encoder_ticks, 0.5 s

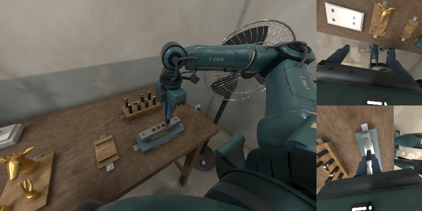R joints 119 62 -104 126 -72 92 -27, 350 -237 913, 0 0 -100, -100 0 0, 13. L joints -9 126 45 112 -44 103 -135, 309 280 1091, 0 0 -100, 0 -100 0, 110. Torso joints 256. Base. Head -31 38. Camera 103 -44 1197, 68 -41 -62, -51 -86 0
3398,2756,867,3481,1223,3091,1735,13,1949,3476,2564,3318,1552,3218,507,110,256,0,0,2048,1696,2480

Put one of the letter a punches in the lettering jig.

3379,2759,859,3489,1201,3074,1738,0,1949,3476,2564,3318,1552,3218,508,110,256,0,0,2048,1696,2480
